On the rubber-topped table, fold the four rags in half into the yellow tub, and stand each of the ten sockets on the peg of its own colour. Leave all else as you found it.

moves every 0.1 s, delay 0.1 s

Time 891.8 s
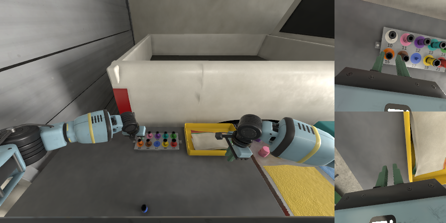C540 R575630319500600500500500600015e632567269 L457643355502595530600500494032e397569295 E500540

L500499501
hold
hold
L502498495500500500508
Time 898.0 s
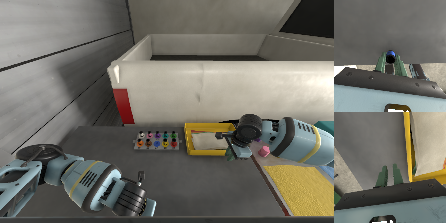C540 R575629319500600500500500600015e633567268 L477650273502600507597500474023e402586290 E500540

L501470510e500483508
L502480525500499500500e498482507
L504490542500497500500e497483506
L504496549e499486505
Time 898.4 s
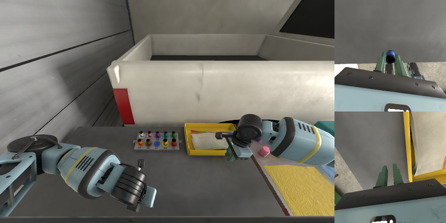C540 R575629319500600500500500600015e633567269 L477639282502600507597500475023e402579294 E500540

L505499550500498500500e501488505
L505500549500498500500
L505499549500498500500
L504499549500497500500
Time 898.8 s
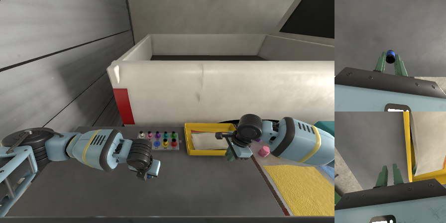C540 R575629319500600500500500600015e633567269 L479639301501600507598500478023e402573296 E500540

L504499550
L505499550501498500500e515493508
L505499549501497500500e517493509
L505499549e519496508
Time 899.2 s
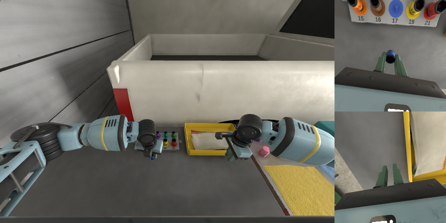C540 R575629319500600500500500600015e633567269 L481639326501600507598500483023e408571299 E500540

L505501549500498500500e522498508
L505500549500497499500e526498508
L505503546e528500507
L503509532501499500500
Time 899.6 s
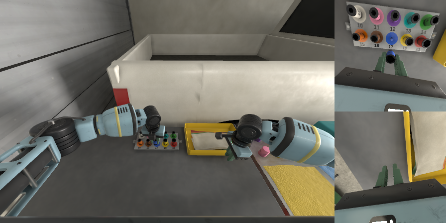C540 R575629319500600500500500600015e633567269 L483639348501600507599500486023e418570303 E500540

L502515516
L500514506
L500509502
hold
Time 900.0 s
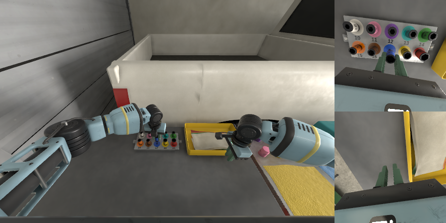C540 R575630319500600500500500600015e632567269 L484644355501600508599500487023e425572304 E500540

L500502499
hold
hold
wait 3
L500502500
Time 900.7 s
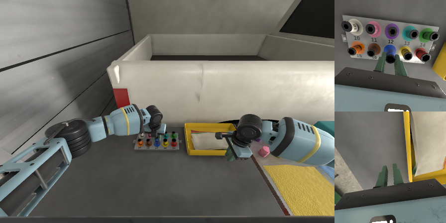C540 R575630319500600500500500600015e633567269 L484645355501600508599500487023e425573304 E500540

L500505500
L500508499
L500509500
L500509500
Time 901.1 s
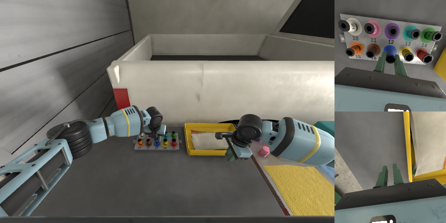C540 R575630319500600500500500600015e633567269 L484648355501600508599500487023e425574304 E500540

L500509500
L500509500
L500508500500500500500
L500506500
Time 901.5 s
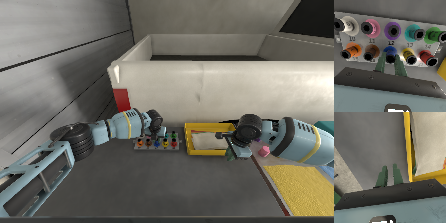C540 R575630319500600500500500600015e633567269 L484652355501600507599500487023e427576303 E500540

L500504501
hold
hold
hold
L500500500500500500510
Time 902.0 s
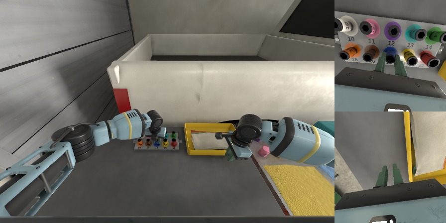C540 R575630319500600500500500600015e633567269 L484653355501600507599500487023e427577303 E500540

L500498501
hold
L500498500
hold
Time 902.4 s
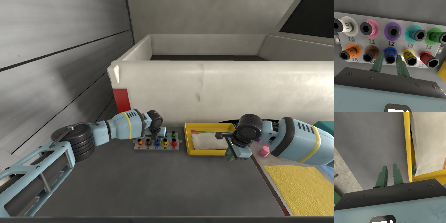C540 R575630319500600500500500600015e632567269 L484652355501600507599500487033e427577303 E500540

L500500500
hold
hold
L500496500
L500491500
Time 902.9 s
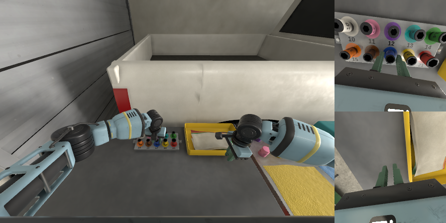C540 R575630319500600500500500600015e633567269 L484652355501600507599500487033e427577303 E500540

L500485500
L500481499
L500479500e495487504
L499480500e495486503
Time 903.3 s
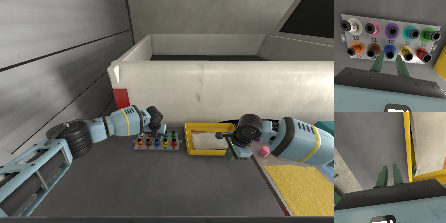C540 R575630319500600500500500600015e633567269 L484645355501600508599500487033e425574304 E500540

L500484500
L500489500
L500495499
L500498500
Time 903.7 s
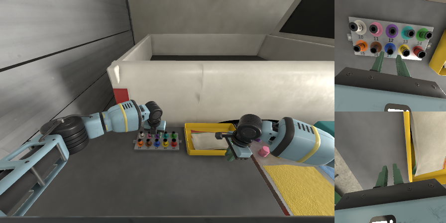C540 R575630319500600500500500600015e632567269 L484639355501600507599500487033e424569305 E500540

hold
hold
R499499498500500500540 L497499494500500500540
R499499495500500500540 L493496487500500500540
R498497491500500500540 L486493477500500500540
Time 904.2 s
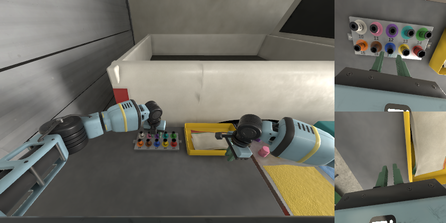C540 R575630318500600500500500600018e632567268 L483639354501600507599500487040e422569304 E500540

R497496488500500500540 L482491468500500500536
R496495486500500500540 L479490463
R496496486500500500529 L478489462e464493488
R496496486 L479489461500500500500e466492487
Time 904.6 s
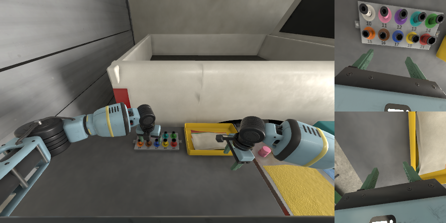C540 R574628314500600500500500600076e634566267 L476635341501600508599500487090e409568301 E500540

R496496486 L479489461e468494486
R496495486 L478490461e469495484
R496495486 L478490461e471495483
R496495487 L479489462e473494482
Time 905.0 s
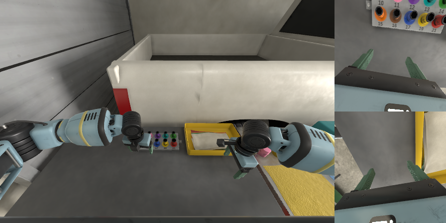C540 R572626307500600500500500600090e635565264 L467630323501600508599500487090e394565294 E500540

R497496487 L480491465e476495483
R498497490 L485493473
R499499494 L490496482
R499499498 L495497492
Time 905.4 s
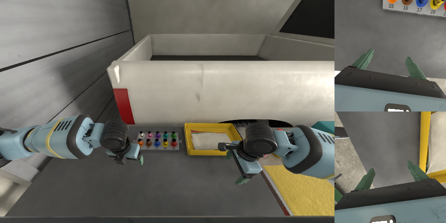C540 R570624302500600500500500600090e636565263 L459626309501600507599500487090e384563287 E500540

hold
R500500500
hold
hold
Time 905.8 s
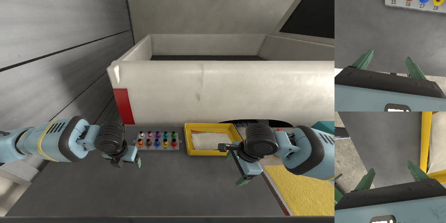C540 R570624301500600500500500600090e636564263 L458625307501600507599500487090e382563286 E500540

hold
hold
hold
hold
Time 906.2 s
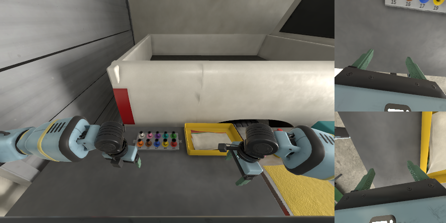C540 R570624301500600500500500600090e636564263 L458625307501600507599500487090e382563286 E500540

hold
hold
hold
hold
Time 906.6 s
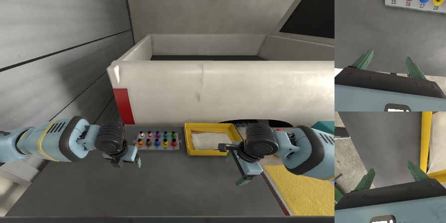C540 R570624301500600500500500600090e636564263 L458625307501600507599500487090e382563286 E500540

done
